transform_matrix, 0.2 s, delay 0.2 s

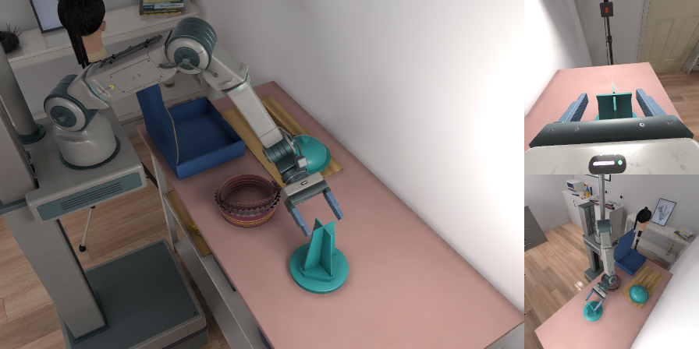R 500 -510 188, 5 -91 -41, -100 -5 -1, 89. Base. Camera 12 -1092 1097, 34 62 -70, 88 -48 0
matrix: 0.014 -0.999 0.048 0.500 -0.412 -0.050 -0.910 -0.510 0.911 -0.007 -0.412 0.188; gripper: 0.089
base: 0.000 0.000 0.000

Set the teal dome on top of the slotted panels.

matrix: 0.082 -0.987 0.137 0.536 -0.473 -0.160 -0.867 -0.431 0.877 0.007 -0.480 0.192
